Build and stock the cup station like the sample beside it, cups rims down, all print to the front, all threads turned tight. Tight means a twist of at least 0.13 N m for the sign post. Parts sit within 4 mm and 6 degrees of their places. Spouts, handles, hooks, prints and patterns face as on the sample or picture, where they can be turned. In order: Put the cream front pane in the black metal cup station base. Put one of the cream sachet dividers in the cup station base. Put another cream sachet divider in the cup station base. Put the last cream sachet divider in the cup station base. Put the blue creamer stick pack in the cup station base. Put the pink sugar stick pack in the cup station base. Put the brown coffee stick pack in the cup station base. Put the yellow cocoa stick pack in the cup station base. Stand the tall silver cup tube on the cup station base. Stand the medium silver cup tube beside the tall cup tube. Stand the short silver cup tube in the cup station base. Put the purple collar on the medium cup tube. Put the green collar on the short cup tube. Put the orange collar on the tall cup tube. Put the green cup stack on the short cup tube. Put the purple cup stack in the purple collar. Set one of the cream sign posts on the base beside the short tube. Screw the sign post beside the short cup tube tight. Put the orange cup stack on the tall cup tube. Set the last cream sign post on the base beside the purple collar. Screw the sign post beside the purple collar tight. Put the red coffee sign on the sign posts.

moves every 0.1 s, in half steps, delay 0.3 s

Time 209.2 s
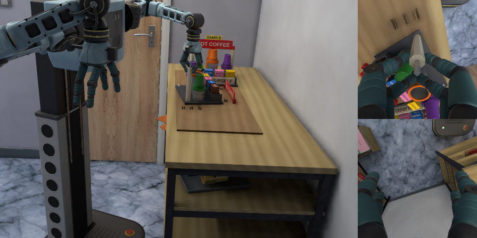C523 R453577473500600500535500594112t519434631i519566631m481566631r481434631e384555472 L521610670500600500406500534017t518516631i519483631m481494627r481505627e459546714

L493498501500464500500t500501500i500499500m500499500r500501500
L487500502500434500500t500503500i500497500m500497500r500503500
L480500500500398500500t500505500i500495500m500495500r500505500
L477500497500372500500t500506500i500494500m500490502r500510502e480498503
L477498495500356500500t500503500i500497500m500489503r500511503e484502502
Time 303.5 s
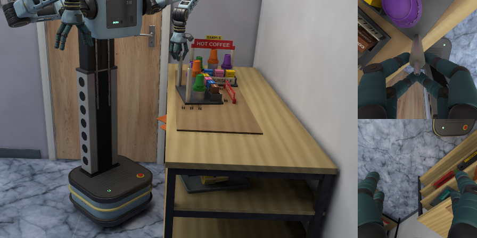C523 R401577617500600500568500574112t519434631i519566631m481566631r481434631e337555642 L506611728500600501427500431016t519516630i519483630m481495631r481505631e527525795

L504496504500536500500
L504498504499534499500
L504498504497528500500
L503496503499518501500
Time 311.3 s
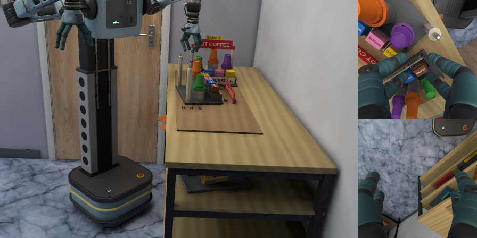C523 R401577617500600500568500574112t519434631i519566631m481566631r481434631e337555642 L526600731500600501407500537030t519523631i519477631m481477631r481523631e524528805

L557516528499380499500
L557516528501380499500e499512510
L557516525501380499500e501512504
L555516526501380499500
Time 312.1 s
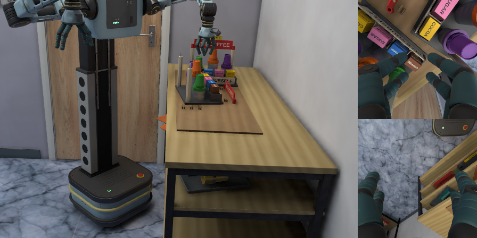C523 R402577617500600500568500574112t519434631i519566631m481566631r481434631e337555642 L544605739499600501439500421030t519523631i519477631m481477631r481523631e523532810

L555514526500380500500
L555514526500380500500e506504491
L555514526500380500500
L557516528501380499500
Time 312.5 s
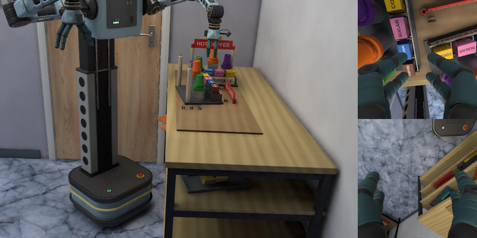C523 R401577617500600500568500574112t519434631i519566631m481566631r481434631e337555642 L555608744500600500512500401030t519523631i519477631m481477631r481523631e523532810

L557516528500380497500
L557516528500380497500
L557516525500382497500
L555514526500380500500e511500477
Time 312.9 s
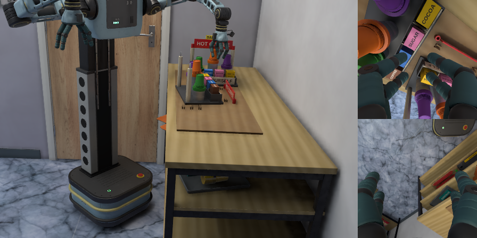C523 R402577617500600500568500574112t519434631i519566631m481566631r481434631e337555642 L565611748499600500572501431030t519523631i519477631m481477631r481523631e524532808

L554516525500386500500e513504476
L550516524500394500500
L540520519501414499500
L528524514501438499500
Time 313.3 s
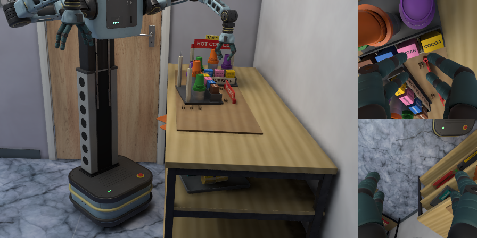C523 R402577617500600500568500574112t519434631i519566631m481566631r481434631e337555642 L574613752499600500600501492030t519523631i519477631m481477631r481523631e526532805

L516522510501462499500
L506514506
hold
hold
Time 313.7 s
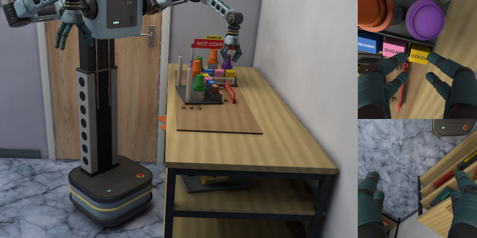C523 R402577617500600500568500574112t519434631i519566631m481566631r481434631e337555642 L580617754499600500595501530030t519523631i519477631m481477631r481523631e527532801

hold
hold
hold
hold
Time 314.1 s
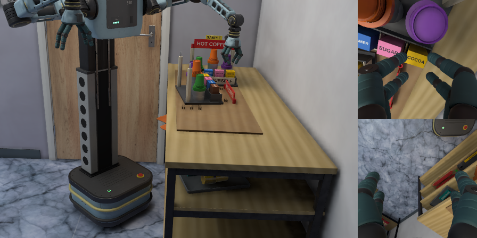C523 R402577617500600500568500574112t519434631i519566631m481566631r481434631e337555642 L580618754500600500594500535030t519523631i519477631m481477631r481523631e528532801

L497498500
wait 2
B500500496
B500500483
B500500464
B500500448
B500500438
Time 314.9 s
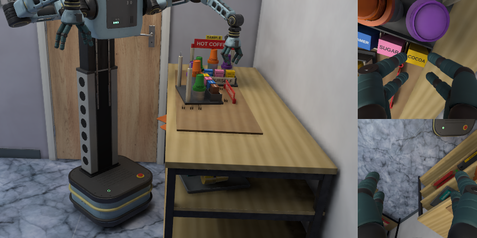C523 R399577618500600500569500572112t519434631i519566631m481566631r481434631e335555644 L580618751500600500594500533030t519523631i519477631m481477631r481523631e528532799

B500500436
B500500439
B500500450
L500500503 B500500465
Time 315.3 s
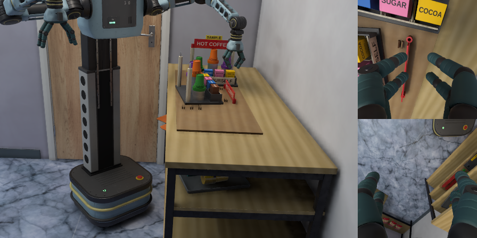C523 R377577621500600500580500560112t519434631i519566631m481566631r481434631e319555658 L579618722500600500599500517030t519523631i519477631m481477631r481523631e536532778

B500500484
hold
hold
hold
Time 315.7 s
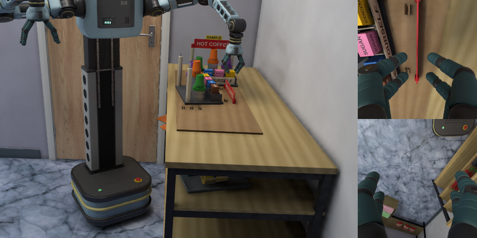C523 R364577626500600500586500550112t519434631i519566631m481566631r481434631e310555669 L575618704500600500600500506030t519523631i519477631m481477631r481523631e538532764

hold
hold
L497514503t500496500i500509500m500505500r500495500
L497532503
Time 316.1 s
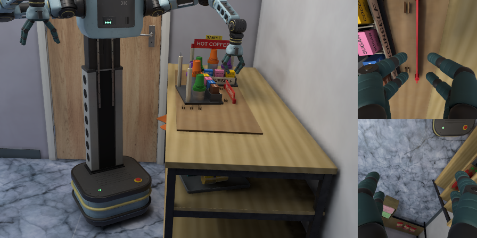C523 R364577626500600500586500551112t519434631i519566631m481566631r481434631e310555669 L575618705500600500600500506030t519523631i519477631m481477631r481523631e538532765

L497560503t500496500i500504500m500505500r500495500
L499578501t500496500i500503500m500505500r500495500
L499582501t500496500m500504500r500496500
L499574501t500498500i500500501m500501500r500499500e504520459
